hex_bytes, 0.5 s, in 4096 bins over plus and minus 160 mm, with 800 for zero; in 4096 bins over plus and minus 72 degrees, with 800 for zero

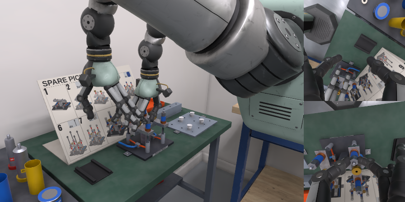R -7 322 734, -2 100 0, -68 -1 -73, 10, tips 0 -16 144, 23 86 142, 0 12 145, -23 79 145. L -127 241 567, -1 100 0, -96 -1 26, 50, tips 0 35 145, 23 -99 133, 0 -33 147, -23 -96 135. Base. Camera 463, 1 33 94, 100 -2 0

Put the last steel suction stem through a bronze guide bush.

7F98047C4800800800DE880075A8358008008008008DB84C80080080080080080080080080099B800800800800800800800800800800800800800800800
